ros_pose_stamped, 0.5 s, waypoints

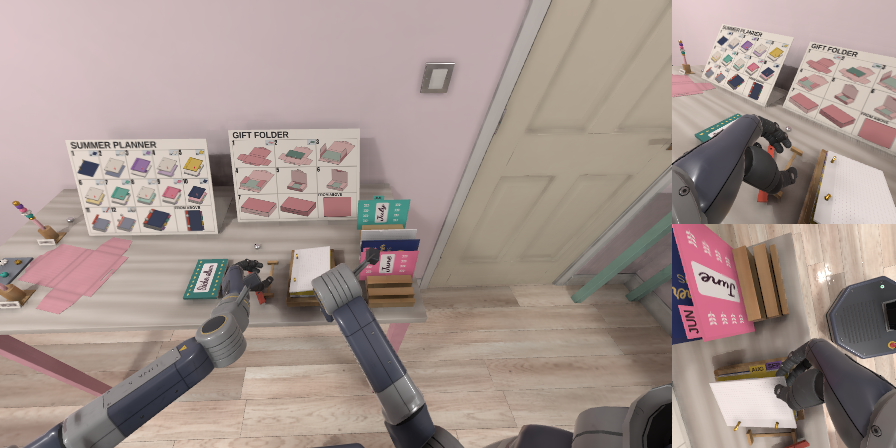R 494 -14 66, 76 39 -53, -31 -49 -81, 5, tips 13 36 124, 21 58 125, 0 55 125, -10 43 56, -22 42 51. L 533 148 83, 60 -48 -65, -70 -70 -13, 29, tips 15 -25 124, 24 -69 125, 6 -69 125, -10 -40 66, -21 -39 59. Base. Camera 115 -5 665, 71 -6 -70, -8 -100 0
right_pose: {position: {x: 0.4937, y: -0.0143, z: 0.0660}, orientation: {x: -0.804, y: 0.340, z: -0.314, w: 0.372}}
right_gripper: {position: 0.0054}
right_thumb: {thumb_x: 0.0133, thumb_y: 0.0363, thumb_z: 0.1242}
right_index: {index_x: 0.0211, index_y: 0.0582, index_z: 0.1252}
right_middle: {middle_x: 0.0003, middle_y: 0.0552, middle_z: 0.1248}
right_ring: {ring_x: -0.0103, ring_y: 0.0428, ring_z: 0.0562}
right_little: {little_x: -0.0219, little_y: 0.0417, little_z: 0.0508}
left_pose: {position: {x: 0.5329, y: 0.1479, z: 0.0828}, orientation: {x: 0.826, y: -0.375, z: 0.408, w: 0.104}}
left_gripper: {position: 0.0294}
left_thumb: {thumb_x: 0.0148, thumb_y: -0.0246, thumb_z: 0.1241}
left_index: {index_x: 0.0240, index_y: -0.0688, index_z: 0.1249}
left_middle: {middle_x: 0.0058, middle_y: -0.0693, middle_z: 0.1246}
left_ring: {ring_x: -0.0100, ring_y: -0.0402, ring_z: 0.0659}
left_little: {little_x: -0.0211, little_y: -0.0393, little_z: 0.0595}
base: {forward: 0.0000, left: 0.0000, turn_left: 0.000}

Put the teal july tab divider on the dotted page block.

right_pose: {position: {x: 0.4703, y: -0.0421, z: 0.1244}, orientation: {x: -0.840, y: 0.248, z: -0.320, w: 0.360}}
right_gripper: {position: 0.0090}
right_thumb: {thumb_x: 0.0134, thumb_y: 0.0349, thumb_z: 0.1243}
right_index: {index_x: 0.0231, index_y: 0.0591, index_z: 0.1252}
right_middle: {middle_x: 0.0045, middle_y: 0.0582, middle_z: 0.1248}
right_ring: {ring_x: -0.0102, ring_y: 0.0409, ring_z: 0.0616}
right_little: {little_x: -0.0212, little_y: 0.0398, little_z: 0.0547}
left_pose: {position: {x: 0.5329, y: 0.1476, z: 0.0829}, orientation: {x: 0.826, y: -0.376, z: 0.407, w: 0.104}}
left_thumb: {thumb_x: 0.0148, thumb_y: -0.0247, thumb_z: 0.1243}
left_index: {index_x: 0.0241, index_y: -0.0690, index_z: 0.1250}
left_middle: {middle_x: 0.0058, middle_y: -0.0694, middle_z: 0.1247}
left_ring: {ring_x: -0.0101, ring_y: -0.0402, ring_z: 0.0658}
left_little: {little_x: -0.0212, little_y: -0.0393, little_z: 0.0594}
